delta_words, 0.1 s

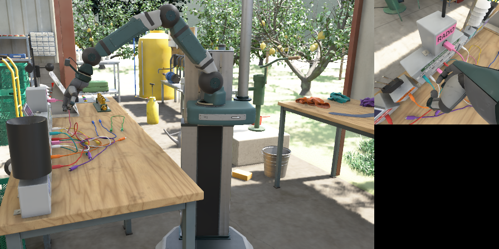R -475 286 1295, -5 77 -63, -61 48 63, 12, tips 17 28 106, 17 65 108, 7 43 74. Base. Camera 482, 0 25 97, 100 -1 0

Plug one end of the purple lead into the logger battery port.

R right 12 down 5 near 3 tipaway 3 ccw 8 tipleft 3t500501500i500500500m500500500 B500500500
